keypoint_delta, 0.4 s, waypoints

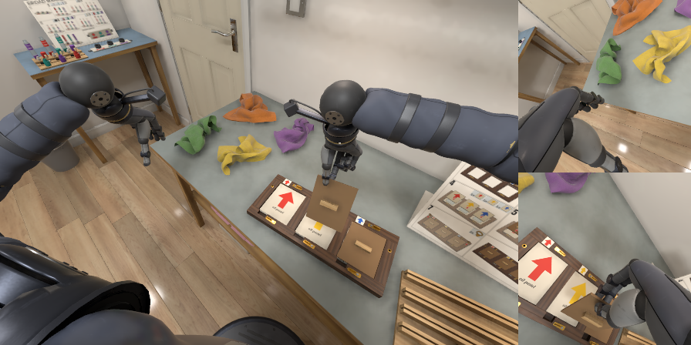R 171 412 338, -7 93 -36, 56 34 76, 0, tips 15 38 124, 23 53 125, 6 53 125, -10 43 56, -22 42 51. L -280 385 422, 1 99 -16, 6 -16 -99, 96, tips 15 12 123, 21 -106 124, 4 -106 125, -13 -107 122, -28 -104 102. Base. Camera 611, 0 75 66, 100 0 0

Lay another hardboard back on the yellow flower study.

R494526493501502502500502502t501512496i499494498m499495498r500500500l501499501 L499500499 B500500500
